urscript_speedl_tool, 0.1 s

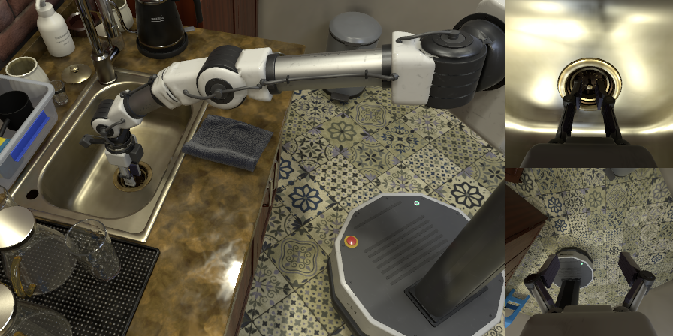R 434 730 1311, 0 100 0, 86 0 51, 96. L -311 908 655, 1 100 0, 24 0 97, 23. Camera 1569, 0 80 60, 100 -1 0

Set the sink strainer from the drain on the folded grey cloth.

speedl(in_tool([0.000, 0.000, 0.000, 0.00, 0.00, 0.00]), a=5) # right
rq_move(0) # right
speedl(in_tool([-0.002, 0.001, 0.004, 0.02, 0.01, 0.00]), a=5) # left
rq_move(194) # left
